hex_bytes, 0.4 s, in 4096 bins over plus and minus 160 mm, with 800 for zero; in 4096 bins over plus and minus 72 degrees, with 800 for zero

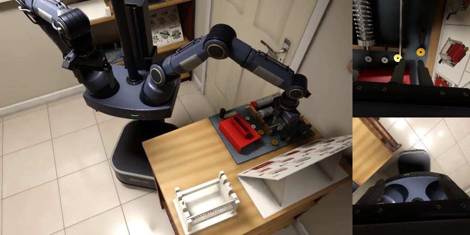R -300 602 642, 0 100 0, -98 0 21, 110. L 405 849 621, 0 100 0, 36 0 -93, 24. Base. Camera 969, -2 79 62, 100 3 0

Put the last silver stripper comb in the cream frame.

800800800800800800000A746AF8958027FB7F3C60800800800
